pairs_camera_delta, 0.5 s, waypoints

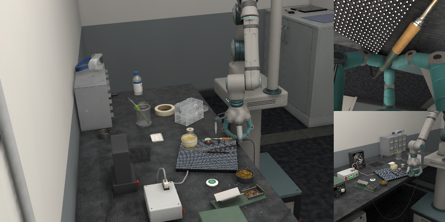R 336 137 1770, 13 91 39, 7 -40 91, 19, tips 0 -23 161, 15 9 159, -15 9 160. Camera 849, -6 -92 -40

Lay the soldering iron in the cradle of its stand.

position x=+0 y=+1 z=+2 rotation rx=+0.1 ry=+0.1 rz=-0.2 grip=-4 thumb thumb_x=+0 thumb_y=+0 thumb_z=+0 index index_x=-6 index_y=-4 index_z=+2 middle middle_x=-1 middle_y=+1 middle_z=+1
